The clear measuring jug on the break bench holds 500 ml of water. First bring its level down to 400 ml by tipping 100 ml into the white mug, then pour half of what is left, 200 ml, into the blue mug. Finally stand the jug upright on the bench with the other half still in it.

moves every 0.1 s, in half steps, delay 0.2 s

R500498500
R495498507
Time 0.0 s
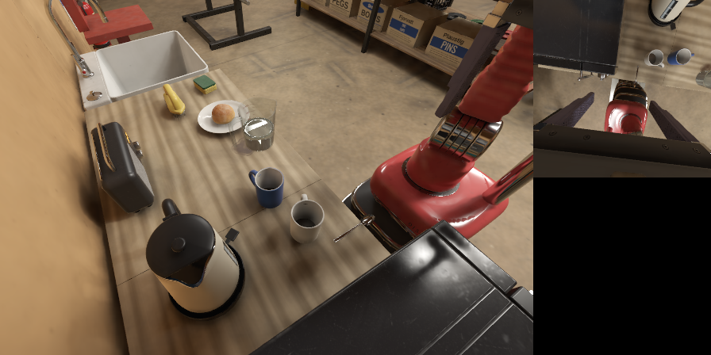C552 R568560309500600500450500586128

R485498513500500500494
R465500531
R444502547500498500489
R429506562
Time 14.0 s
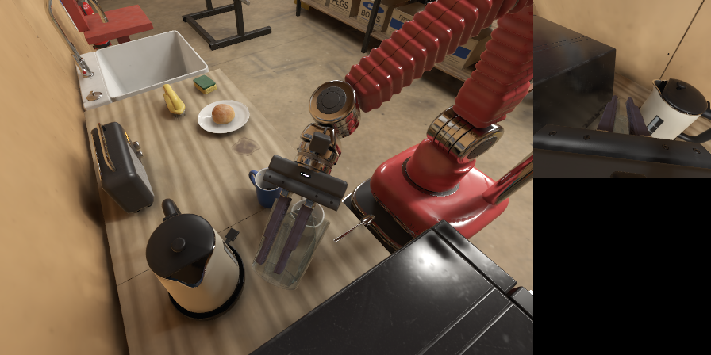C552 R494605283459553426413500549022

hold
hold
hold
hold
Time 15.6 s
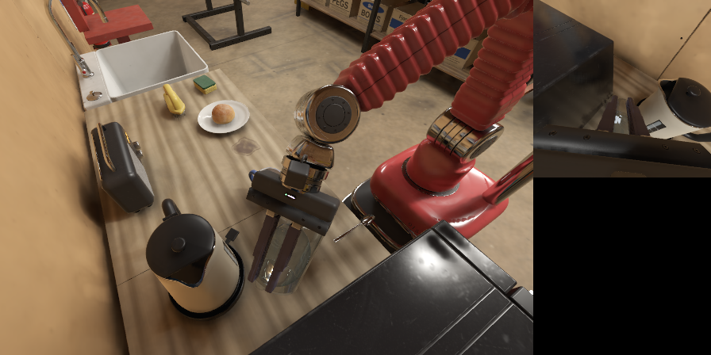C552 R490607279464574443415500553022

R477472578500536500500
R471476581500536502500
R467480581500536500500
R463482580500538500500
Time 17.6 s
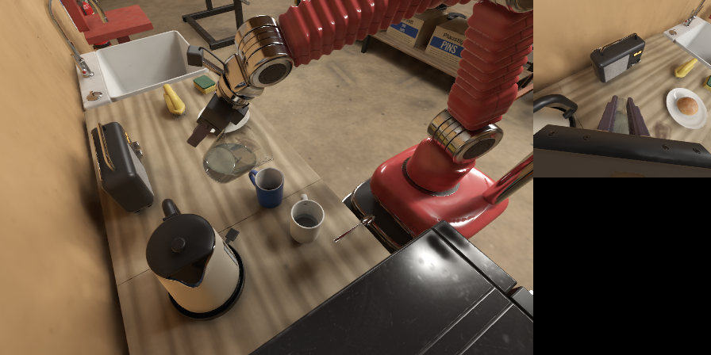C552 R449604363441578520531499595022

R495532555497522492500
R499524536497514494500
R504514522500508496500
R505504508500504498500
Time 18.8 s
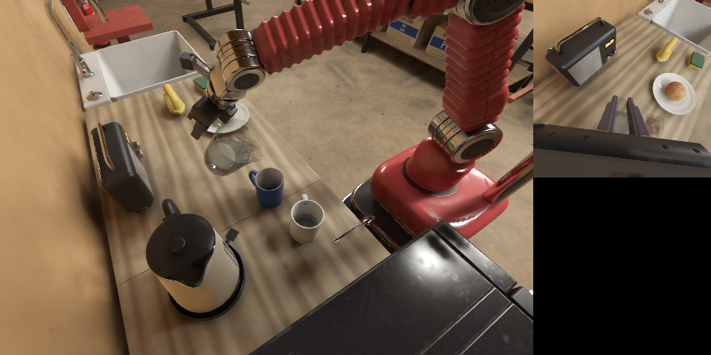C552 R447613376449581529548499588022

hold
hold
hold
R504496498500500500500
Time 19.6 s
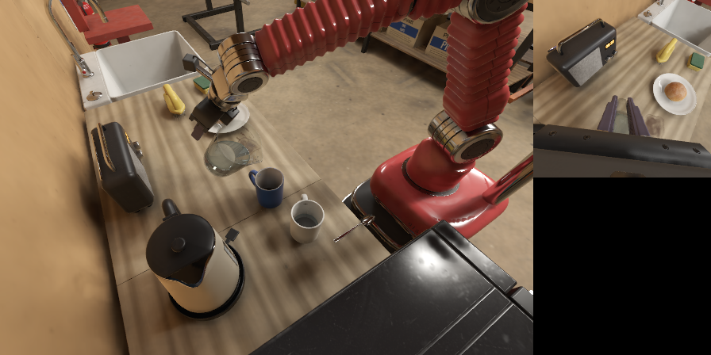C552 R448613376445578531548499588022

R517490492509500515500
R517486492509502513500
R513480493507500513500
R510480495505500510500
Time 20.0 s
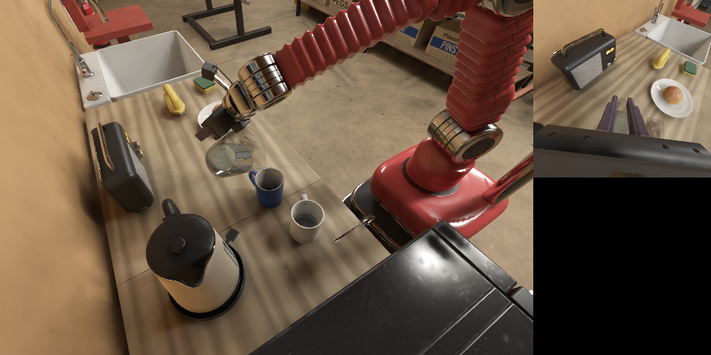C552 R451611375436568536549499587022

R510482497505500508500
R508484497503500506500
R506486495503500506500
R506488497503500506500
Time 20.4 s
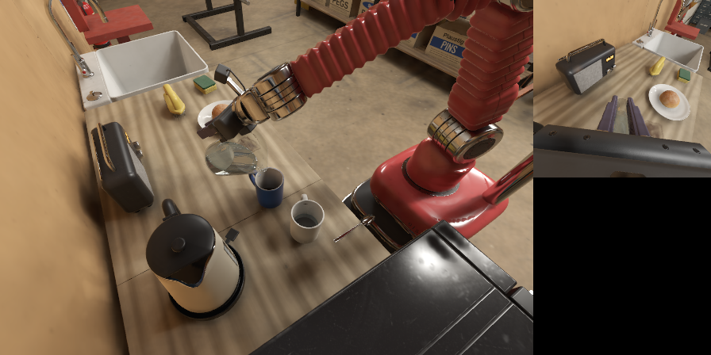C552 R452608374431561538548499588022

R506488497503500506500
R506486497502500504500
R506488497502500504500
R506490499502500504500
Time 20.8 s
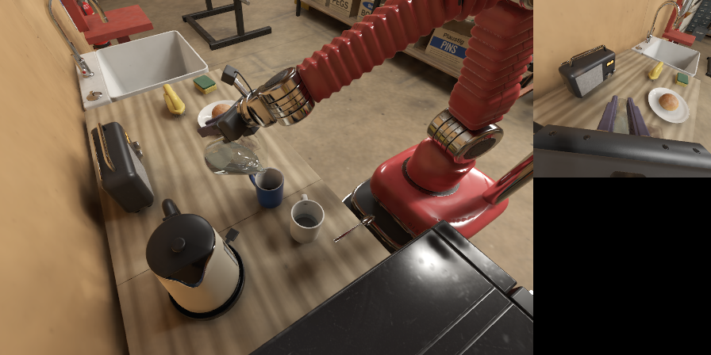C552 R453606373428557540548500588022

R506492499502500502500
R506490497502500502500
R506490497502500504500
R506492497
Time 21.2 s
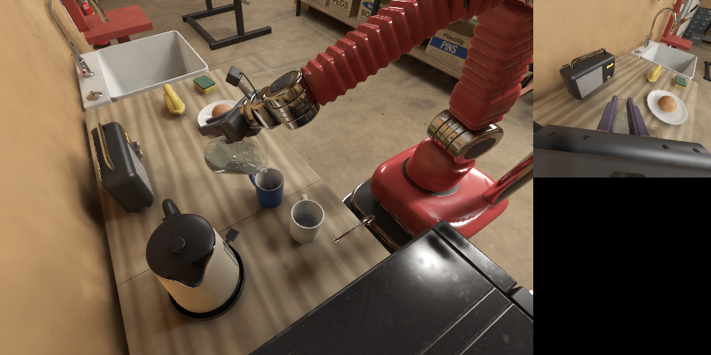C552 R454605373426553541548499588022

R504492500500500502500
R504490500500500504500
R506490497502500504500
R506490497
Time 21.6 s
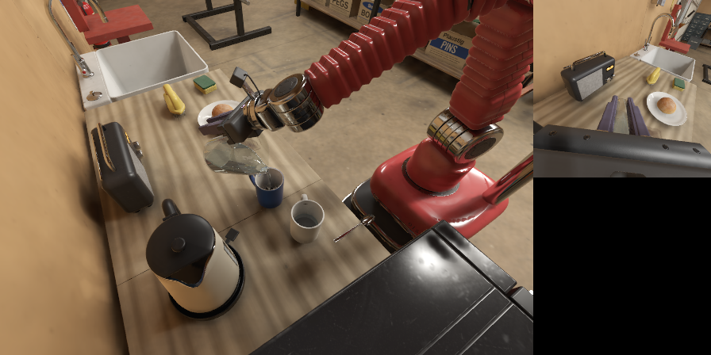C552 R454604372424550542548500588022

R506492499500500502500
R504490500500500504500
R504492498502500504500
R506492497502502502500
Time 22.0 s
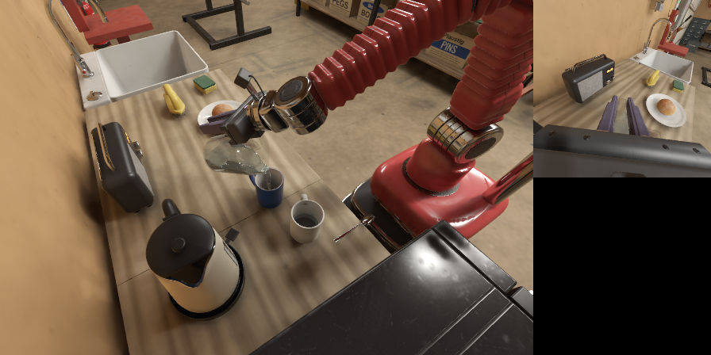C552 R455603372422547542548500588022

R506492497502502502500
R506490497502500502500
R506492497502500504500
R506492499500500504500
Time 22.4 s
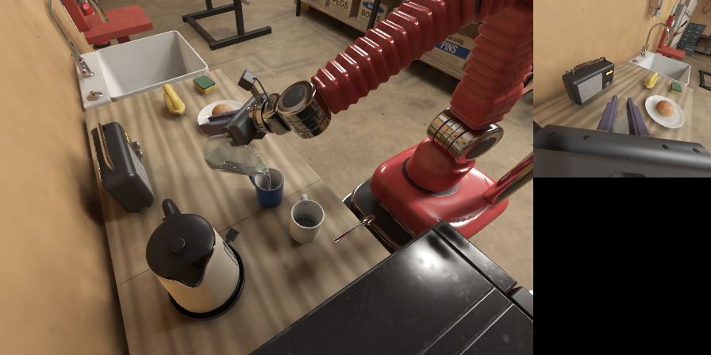C552 R456602371422544544549499587022

R504492500500500502500
R504490500502500502500
R506490497502500504500
R506492497502500504500
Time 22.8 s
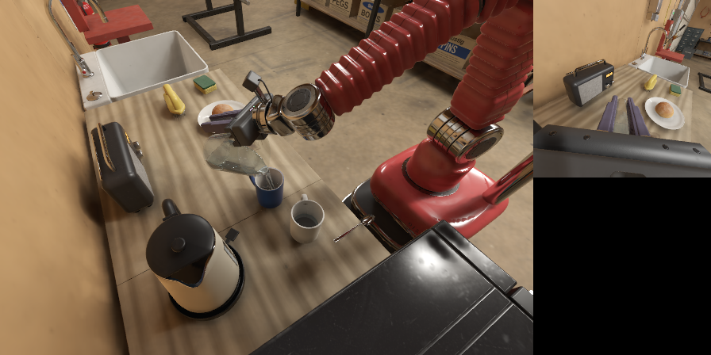C552 R456601371421541545549499587022

R506492497
R504492498500500502500
R504492498500500504500
hold
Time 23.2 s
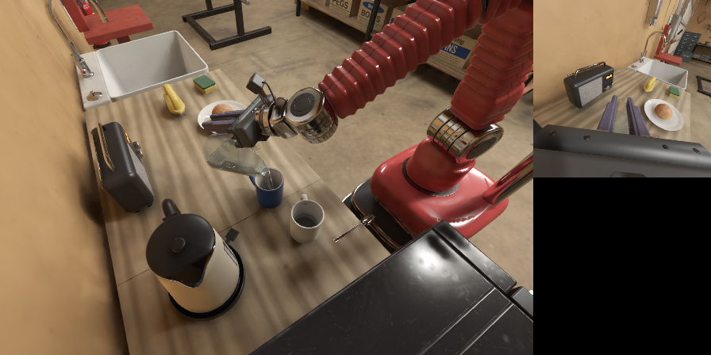C552 R457600371420539545549500587022

R502496500
hold
hold
hold
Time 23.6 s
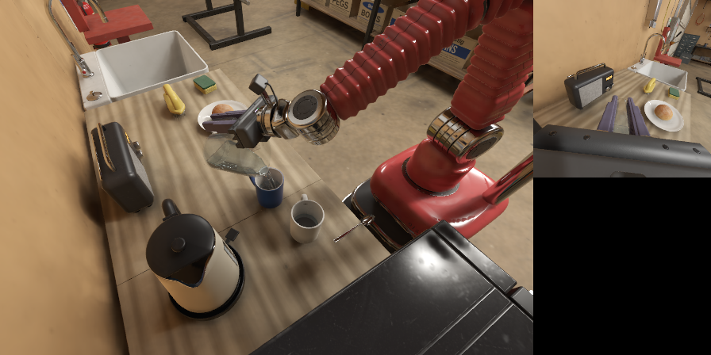C552 R458599371419538545549500587022

hold
hold
hold
hold
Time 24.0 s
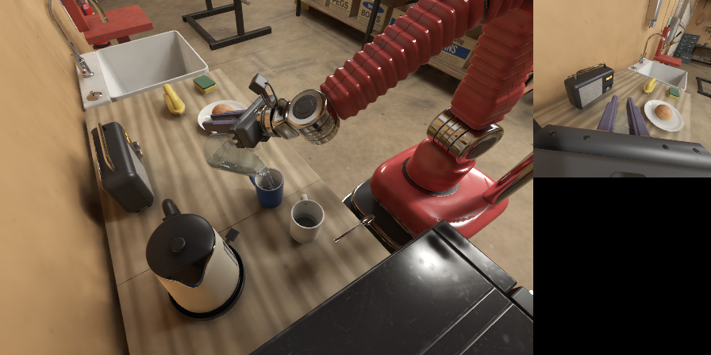C552 R458599371419538545549500587022

hold
hold
hold
R500498502500500498500
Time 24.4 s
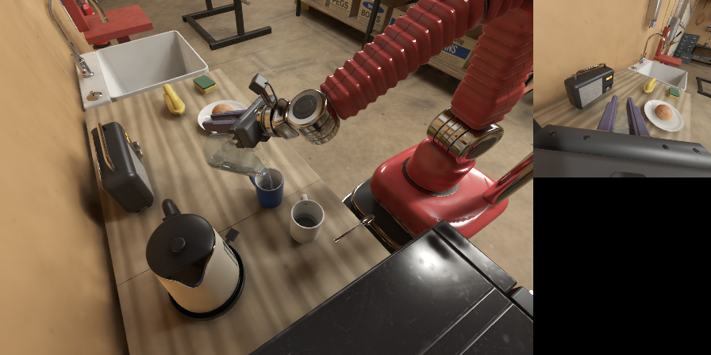C552 R458599371419538545549500587022

R496502502497500494500
R490510505495500488500
R487516509493500487500
R485518509491500485500
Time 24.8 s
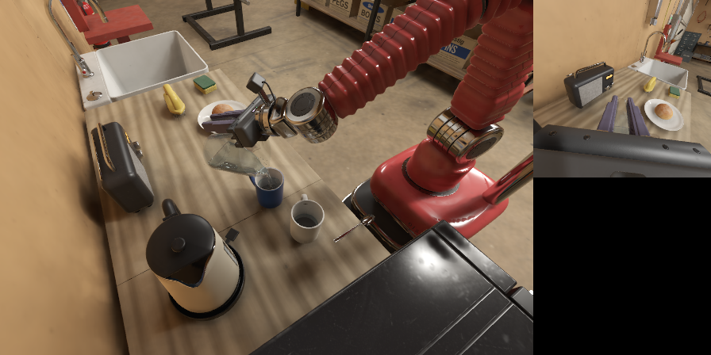C552 R456601371421542545549499587022

R485516509488500483500
R483510510488500481500
R481506512490500481500
R477502512490500483500
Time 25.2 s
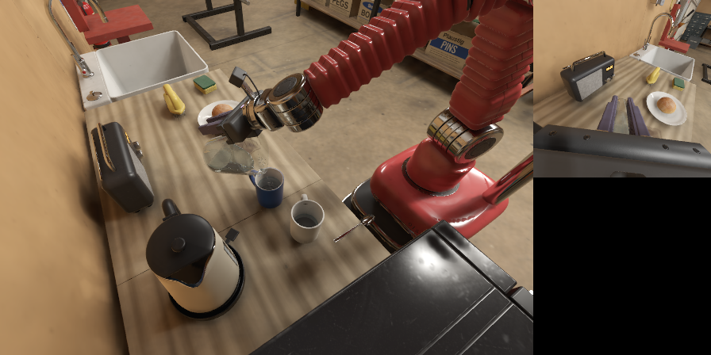C552 R453605373427555541549500587022

R477500514490500483500
R477502512488498481500
R477508512486498477500
R477520512486500475500
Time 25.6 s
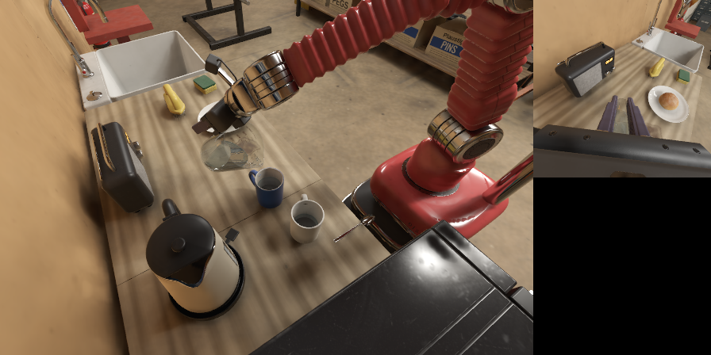C552 R447607376437569535548500588022

R477530512486500473500
R479536510483500471500
R481538508483500469500
R481542508483500469500
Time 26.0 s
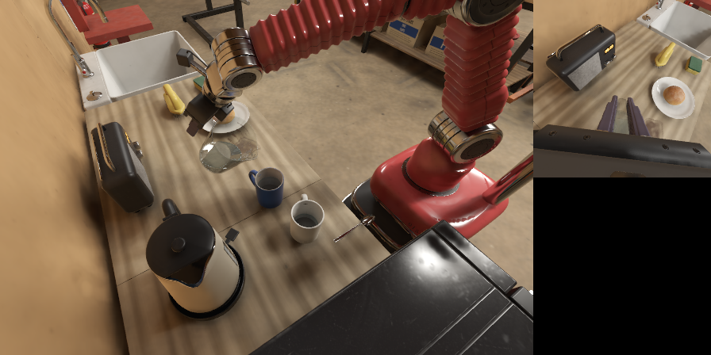C552 R443613378451583528549499587022

R482546506483500471500
R484548505483500471500
R488552505483498469500
R490556505481498470500
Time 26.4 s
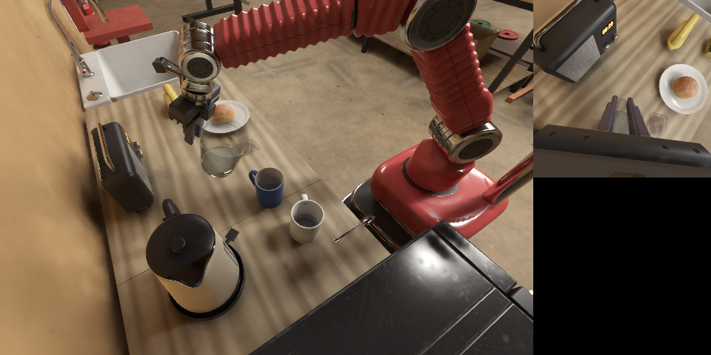C552 R439623379472594517548499587022

R490558503484500473500
R490558503486500477500
R492554503488500479500
R496544502493500485500
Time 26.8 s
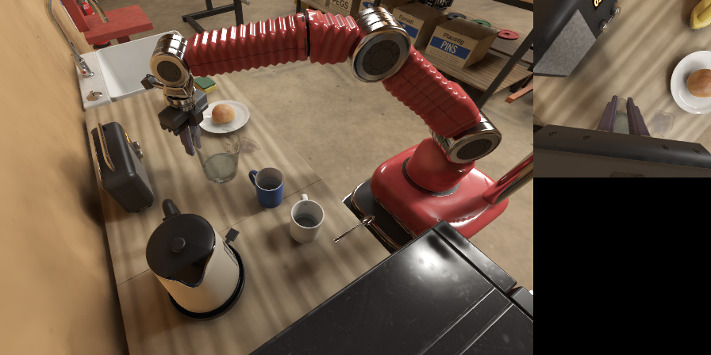C552 R437636380491599505548500588022

R498534500495500490500
R500520500497500494500
R502512502
R504504500498500496500
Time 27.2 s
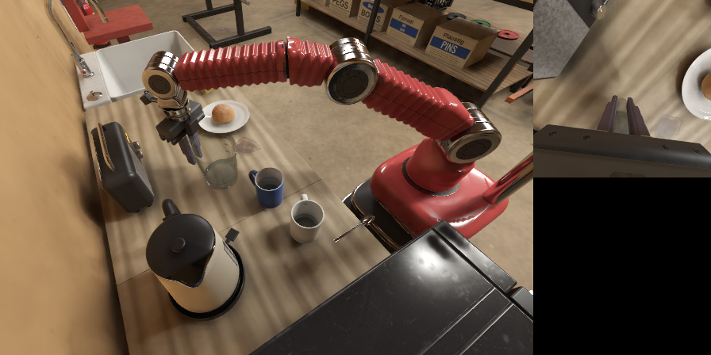C552 R436645380499600501548499588022

hold
hold
hold
hold
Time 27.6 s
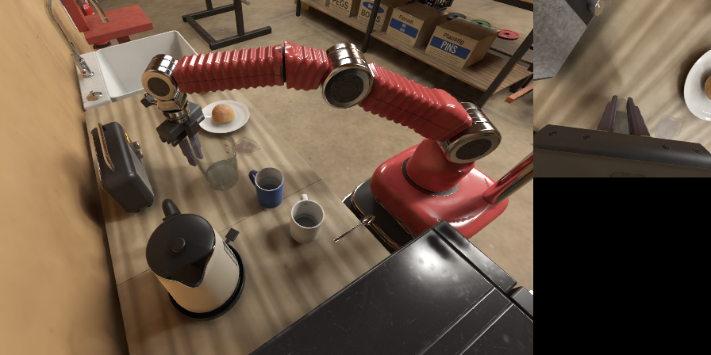C552 R436646380500600501548499588022

hold
hold
hold
R500500500500500500520
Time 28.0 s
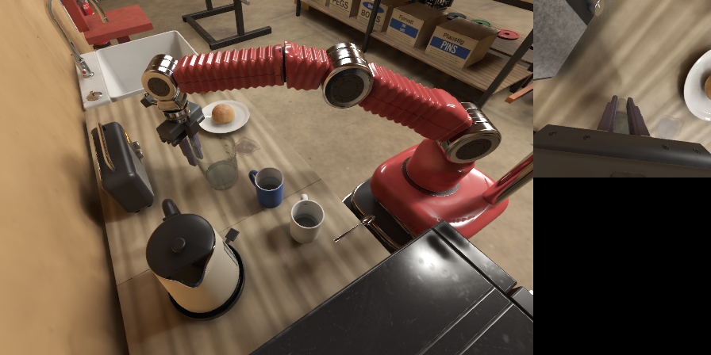C552 R436646380500600501548499588022

hold
hold
hold
hold
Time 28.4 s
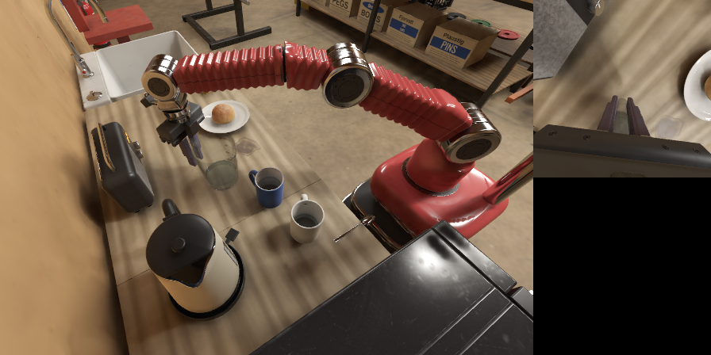C552 R436646380500600501547499588029

hold
R502492500500502500512
R502480500
R500460500500500502510
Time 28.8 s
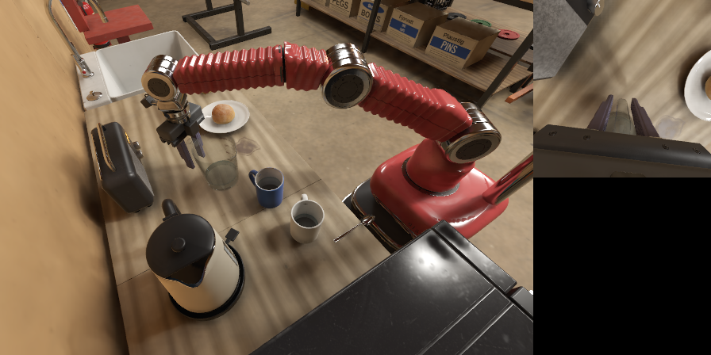C552 R436646380500600501548499588051

R500434502
R500422502500500500506
R500432500
R502450500
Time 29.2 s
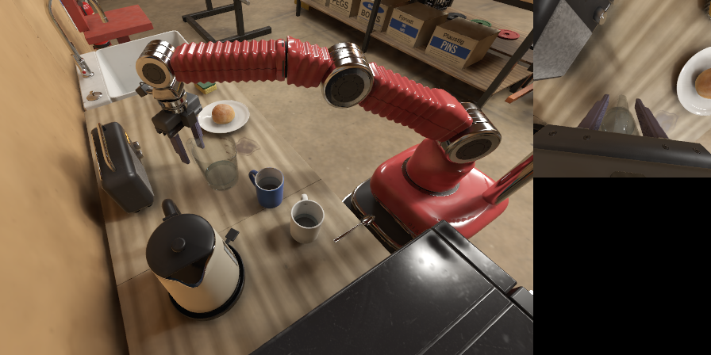C552 R436633380499600501548500588067

R504470500
R504488502
hold
hold
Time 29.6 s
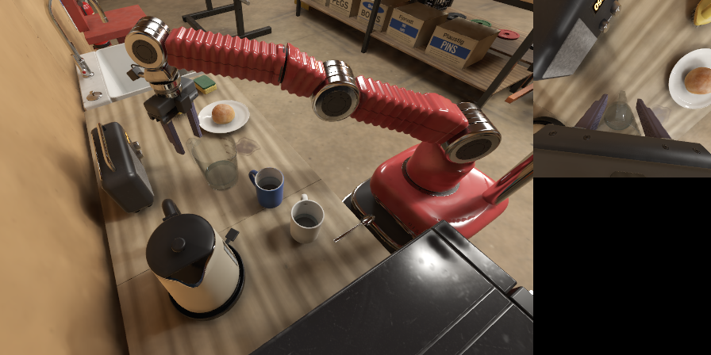C552 R436626380500600501548500588067

R502498500
hold
R500494500500500502513
R500484500500500504500
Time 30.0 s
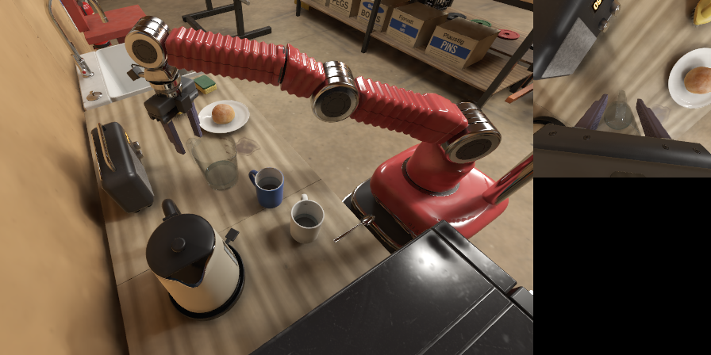C552 R436627380500600501548499588067

R502466500501500508500
R502446500499500512500
R508430499499500516500
R514426501500500518500
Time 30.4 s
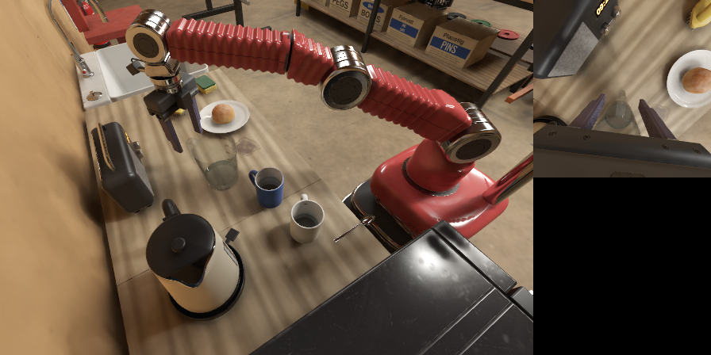C552 R436621380495600501548502588080

R518434500501500516500
R514454501501500512500
R508472499
hold
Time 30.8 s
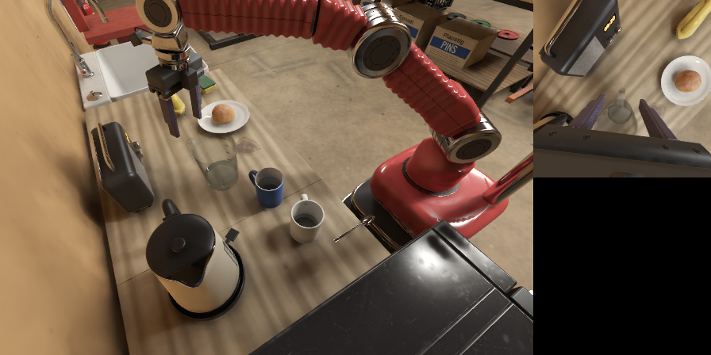C552 R439608380484599501548507588080

R502496500
hold
hold
hold
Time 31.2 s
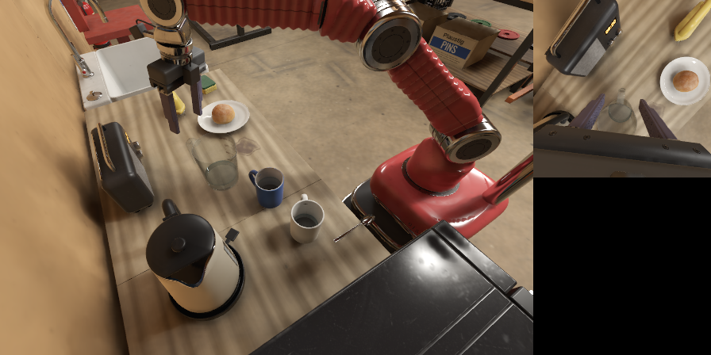C552 R440607380483599501547507588080

hold
hold
hold
hold
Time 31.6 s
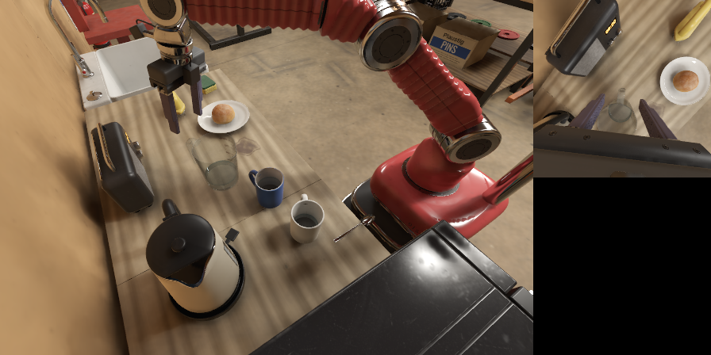C552 R440607380483599501547507588080

hold
hold
hold
hold
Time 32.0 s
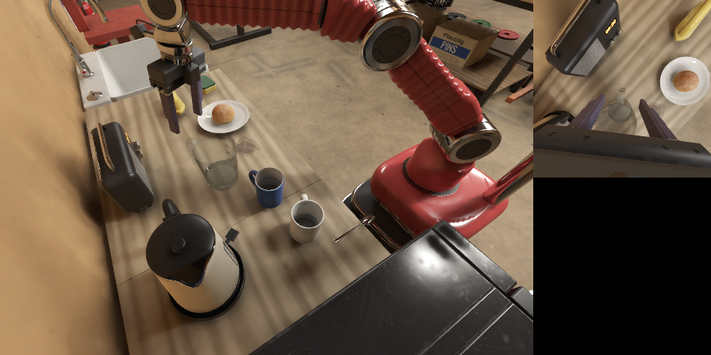C552 R440607380483599501547507588080

hold
hold
hold
hold
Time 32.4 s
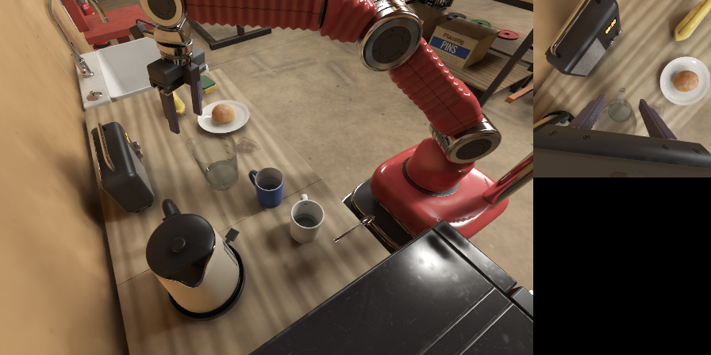C552 R440607380483599501547507588080

done
